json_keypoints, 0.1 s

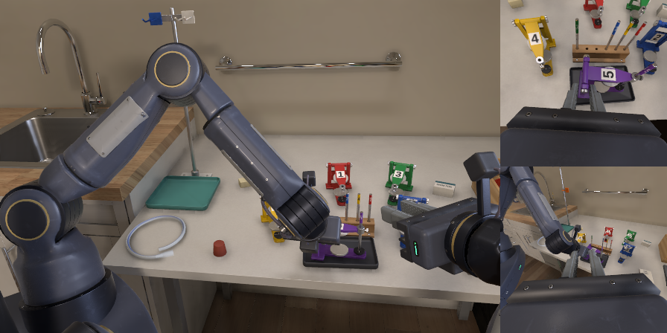R 507 -188 282, 16 95 -28, 99 -15 4, 22. L 550 63 63, 47 48 -74, 72 -70 1, 21. Camera 112 -533 615, 40 80 -45, 88 -47 -7
{"right": {"points": [488.2, -301.4, 316.0, 486.7, -184.6, 281.5, 527.7, -191.0, 283.2]}, "left": {"points": [493.2, 5.3, 151.9, 564.9, 48.6, 63.5, 535.4, 77.3, 63.2]}}

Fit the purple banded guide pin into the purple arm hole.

{"right": {"points": [488.4, -301.5, 316.1, 486.9, -184.8, 281.5, 527.9, -191.1, 283.2]}, "left": {"points": [493.2, 5.6, 151.6, 569.2, 44.9, 63.4, 531.5, 81.5, 62.9]}}
